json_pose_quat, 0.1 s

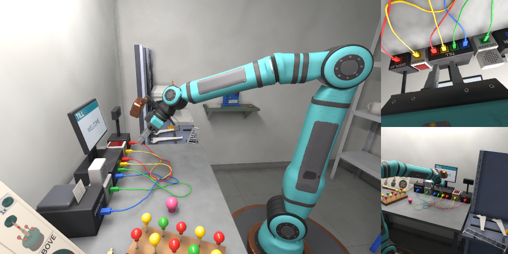R 537 -389 921, 60 -22 -77, 34 94 0, 26. Camera 703 371 1249, -43 -83 -34, -89 45 3
{"arm": {"position": [0.537, -0.389, 0.921], "rotation": [0.334, 0.164, 0.927, -0.058], "gripper": 0.026}}

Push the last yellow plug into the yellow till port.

{"done": true}
